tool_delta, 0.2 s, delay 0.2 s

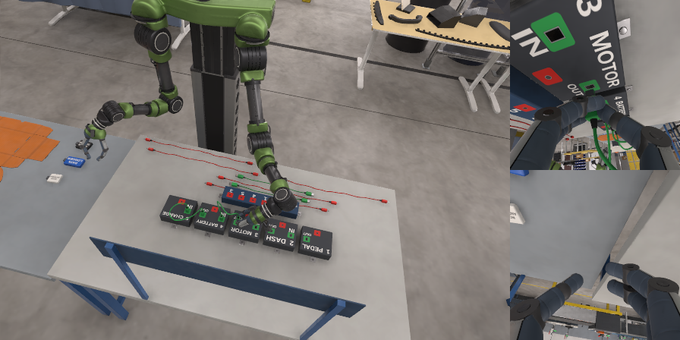R -664 1096 918, -12 81 -57, 98 19 6, 27, tips 0 -23 146, 12 21 147, -12 21 146. L 28 1111 624, -57 79 24, -56 -16 -81, 0, tips 0 11 144, 12 3 142, -12 -15 147. Base. Camera 1203, 6 78 63, 100 -8 0

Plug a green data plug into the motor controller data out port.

R500500500500500500501t500500500i500500500m500500500 L499499512501503505500t500488495i500503499m500521491 B500500500
